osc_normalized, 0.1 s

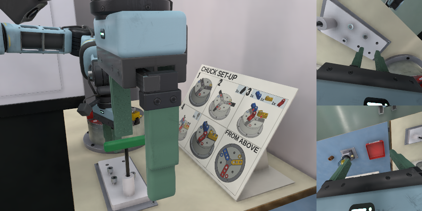R 312 -388 300, 0 0 -100, 0 100 0, 110. L 358 44 90, 0 0 -100, -37 93 0, 32. Base. Camera 255 -598 413, 34 89 -31, 93 -36 -2

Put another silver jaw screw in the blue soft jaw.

[0.000, 0.000, 0.000, 0.000, 0.000, 0.000, -1.00, -0.029, -0.043, -0.032, -0.006, 0.005, 0.056, 0.42, 0.000, 0.000, 0.000]
